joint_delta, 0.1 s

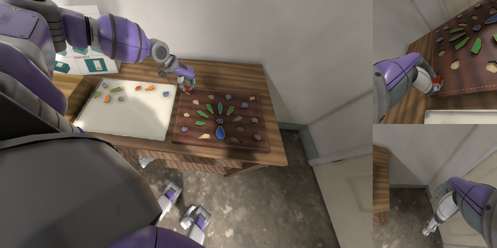R joints 123 93 -70 130 -100 85 -134, 402 -359 342, 1 0 -100, 99 -17 1, 96, tips 15 -12 123, 21 106 124, 4 106 125, -13 107 122. L joints 109 71 -113 97 101 -26 -26, 494 311 55, 0 1 -100, -76 65 0, 5, tips 15 -36 123, 16 -67 125, 6 -44 63, -10 -43 56. Torso joints 434. Base. Head 37 62. Camera 137 39 517, 38 29 -88, 61 -79 0

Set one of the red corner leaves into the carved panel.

L506498490499503505499495t501486495i502515496m500500500r500500500 E499500
